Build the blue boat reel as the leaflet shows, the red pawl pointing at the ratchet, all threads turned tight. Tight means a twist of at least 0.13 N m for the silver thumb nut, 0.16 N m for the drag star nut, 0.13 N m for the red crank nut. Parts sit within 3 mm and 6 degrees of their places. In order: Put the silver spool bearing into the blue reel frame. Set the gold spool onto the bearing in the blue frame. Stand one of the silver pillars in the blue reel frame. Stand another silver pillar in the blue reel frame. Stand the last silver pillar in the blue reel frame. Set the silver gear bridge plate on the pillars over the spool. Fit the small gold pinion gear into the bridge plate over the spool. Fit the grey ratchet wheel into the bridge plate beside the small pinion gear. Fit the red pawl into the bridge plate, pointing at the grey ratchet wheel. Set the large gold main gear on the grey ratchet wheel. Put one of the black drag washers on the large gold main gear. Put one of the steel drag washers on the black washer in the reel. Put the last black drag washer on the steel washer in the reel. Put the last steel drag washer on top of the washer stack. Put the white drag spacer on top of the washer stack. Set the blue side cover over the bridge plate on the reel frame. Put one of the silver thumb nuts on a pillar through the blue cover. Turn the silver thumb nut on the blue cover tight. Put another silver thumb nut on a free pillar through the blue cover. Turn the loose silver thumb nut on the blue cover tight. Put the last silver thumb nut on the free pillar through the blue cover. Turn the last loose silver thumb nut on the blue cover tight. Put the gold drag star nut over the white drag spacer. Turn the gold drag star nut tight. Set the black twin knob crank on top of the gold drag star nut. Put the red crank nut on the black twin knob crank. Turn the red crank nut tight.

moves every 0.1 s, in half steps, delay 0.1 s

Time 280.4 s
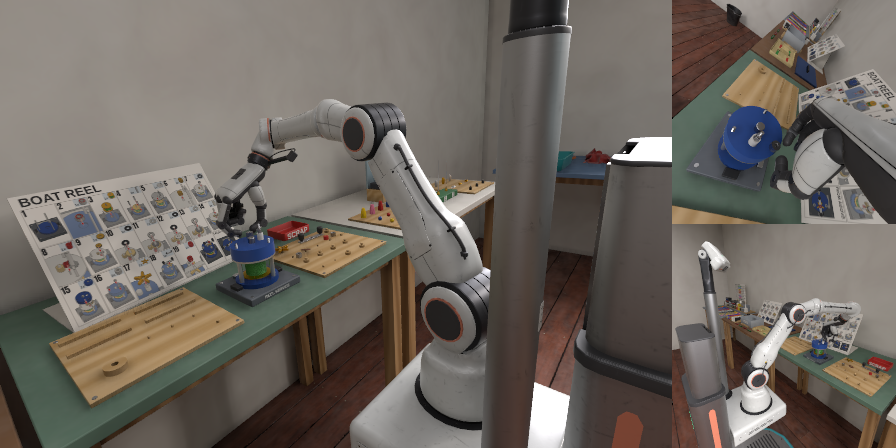C517 R434578481500600499423499436010t524544655i525587656m509562605r486557594l470555584e520510426

R523496480
R521498473
R514498469t505504498
R523498480
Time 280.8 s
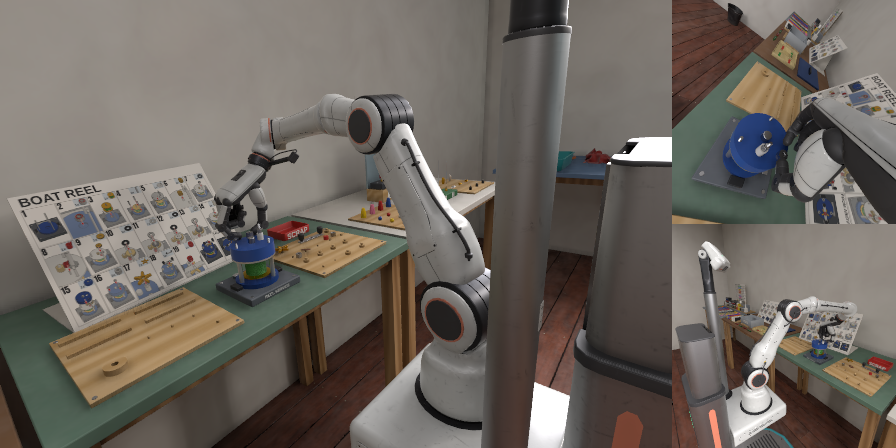C517 R437577477500600499423499436017t522538656i525589656m509562605r486557594l470555584e524507421

R534498502t504508497
R534498529t501504499
R522500539t499500500
R500500529t498498501
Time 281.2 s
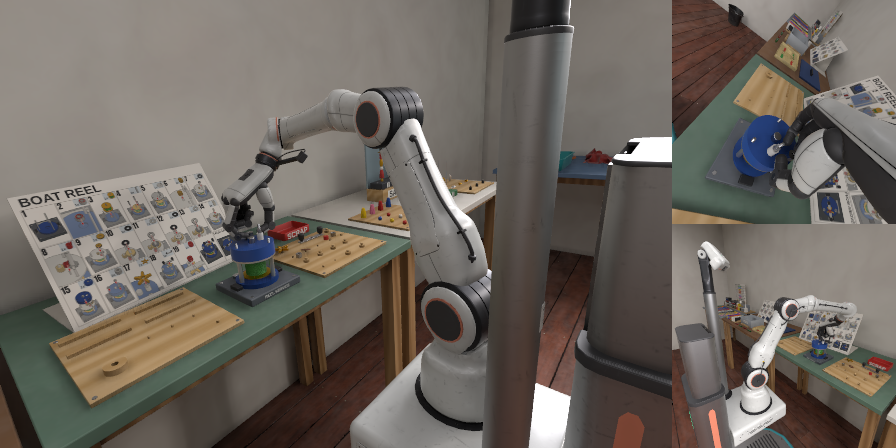C517 R443577479499600499423499436009t526546654i525590656m509562605r486557594l470555584e526506422

R482498518
hold
R496502507i500495499
Ri500495499
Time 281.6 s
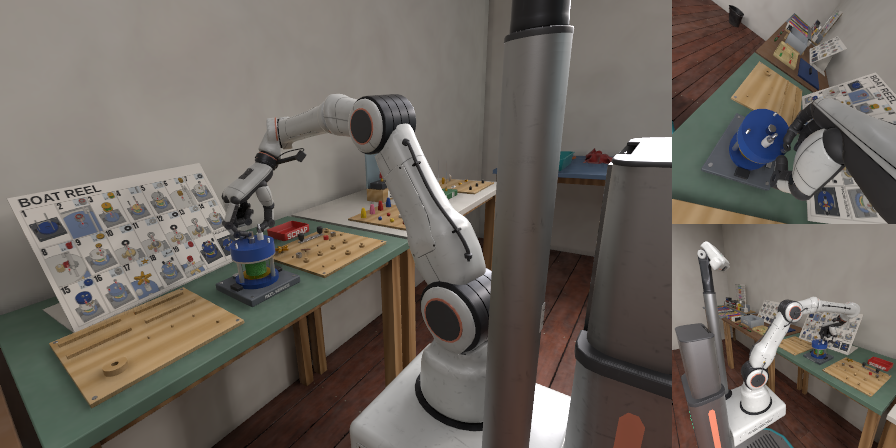C517 R440577482500600499423499436013t525544655i525593657m509562605r486557594l470555584e523508425

Ri500494498
R504498507i500493498
R503498518
R499500525i501492498
